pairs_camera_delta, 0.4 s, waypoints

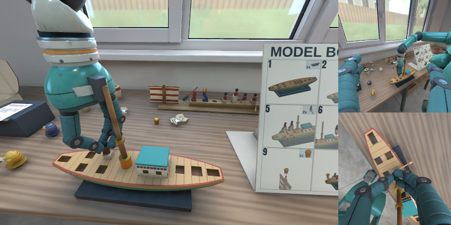R -128 58 250, -2 86 51, 49 -44 75, 0, tips 0 -9 146, 12 6 147, -12 9 147. L -391 -92 -119, 63 -32 70, 77 35 -53, 126, tips 0 75 145, 12 -74 147, -12 -74 147. Base. Head -20 33. Camera 290, 0 -84 -55

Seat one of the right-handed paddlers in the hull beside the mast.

R: position x=-2 y=+4 z=+2 rotation rx=-0.3 ry=+0.9 rz=-1.3 thumb thumb_x=+0 thumb_y=+2 thumb_z=-1 index index_x=+0 index_y=-2 index_z=-1 middle middle_x=+0 middle_y=-2 middle_z=-1 | L: position x=+0 y=+0 z=+0 rotation rx=-0.1 ry=+0.0 rz=+0.1 | base forward=+0 left=+0 turn_left=+0.0
